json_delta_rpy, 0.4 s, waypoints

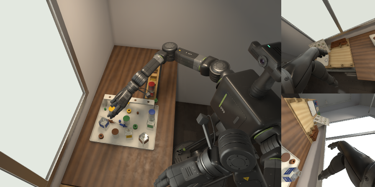R 601 -250 279, 71 -11 -70, 42 86 30, 96, tips 15 -12 123, 24 105 124, 6 106 125, -10 40 66, -22 39 59. L 480 235 560, 0 0 -100, -100 0 0, 96, tips 15 12 123, 21 -106 124, 4 -106 125, -13 -107 122, -28 -104 102. Base. Camera 618 339 1154, -17 -59 -79, -96 28 0

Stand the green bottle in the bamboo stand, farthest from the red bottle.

{"right": {"position": {"x": -80.8, "y": 6.5, "z": -36.8}, "rotation": {"roll": 8.5, "pitch": 26.6, "yaw": -0.4}, "thumb": {"thumb_x": -0.2, "thumb_y": 0.3, "thumb_z": 0.1}, "index": {"index_x": -0.7, "index_y": 0.2, "index_z": -0.1}, "middle": {"middle_x": -0.2, "middle_y": 0.0, "middle_z": 0.0}, "ring": {"ring_x": 0.0, "ring_y": 0.1, "ring_z": -0.1}, "little": {"little_x": 0.1, "little_y": 0.0, "little_z": -0.1}}, "left": {"position": {"x": -0.3, "y": -0.1, "z": 0.2}}, "base": {"forward": -0.2, "left": 0.0, "turn_left": 0.0}}
